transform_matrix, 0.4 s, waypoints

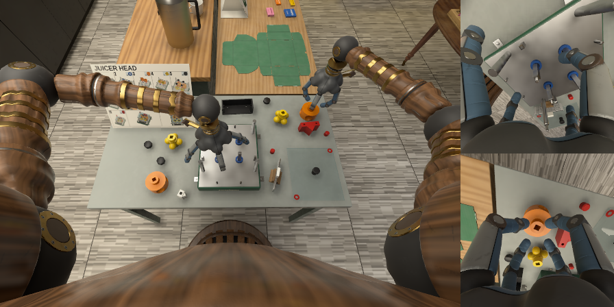R 758 -410 104, 0 0 -100, -85 52 0, 52, tips 0 -36 178, 36 0 179, 0 35 179, -35 0 178. L 475 52 131, 2 -6 -100, 95 30 0, 122, tips 0 70 182, 127 0 171, 1 -72 183, -126 0 172. Base. Head 0 64. Camera 100 -2 886, 43 0 -90, 0 -100 0
right matrix: -0.523 -0.852 0.000 0.758 -0.852 0.523 0.001 -0.410 -0.001 0.000 -1.000 0.104; gripper: 0.052; thumb: 0.000 -0.036 0.178; index: 0.036 0.000 0.179; middle: 0.000 0.035 0.179; ring: -0.035 0.000 0.178
left matrix: -0.299 0.954 0.019 0.475 0.952 0.299 -0.058 0.052 -0.061 0.001 -0.998 0.131; gripper: 0.122; thumb: 0.000 0.070 0.182; index: 0.127 0.000 0.171; middle: 0.001 -0.072 0.183; ring: -0.126 0.000 0.172
base: 0.000 0.000 0.000
head: 0.001 1.116

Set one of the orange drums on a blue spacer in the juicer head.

right matrix: -0.515 -0.857 0.003 0.758 -0.857 0.515 0.001 -0.410 -0.002 -0.002 -1.000 0.103; thumb: 0.000 -0.035 0.179; middle: 0.000 0.036 0.179; ring: -0.036 0.000 0.179
left matrix: -0.299 0.954 0.020 0.475 0.952 0.299 -0.058 0.051 -0.061 0.001 -0.998 0.131; gripper: 0.195; thumb: 0.000 0.110 0.179; index: 0.110 0.000 0.179; middle: -0.001 -0.110 0.179; ring: -0.109 0.000 0.179
